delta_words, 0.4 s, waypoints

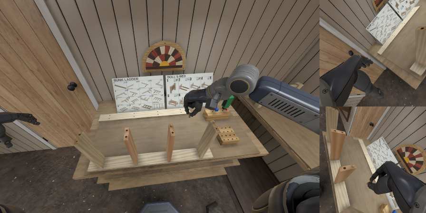R 135 381 341, 1 100 0, -73 1 68, 0, tips 16 38 124, 16 57 126, 6 44 68, -10 42 60, -22 40 54. L -573 423 266, 0 100 0, -23 0 -97, 94, tips 15 8 124, 21 -102 126, 4 -101 125, -12 -102 121, -28 -100 105. Base. Head -4 45. Camera 1591, 0 71 71, 100 0 0

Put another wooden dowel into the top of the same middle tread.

R left 67 down 2 near 54 tipaway 0 open 1t501506498i501493497m500500498r500500499l500501499 L right 0 open 1t500500500i500500500m500500500r500500500l500499500 B500500500
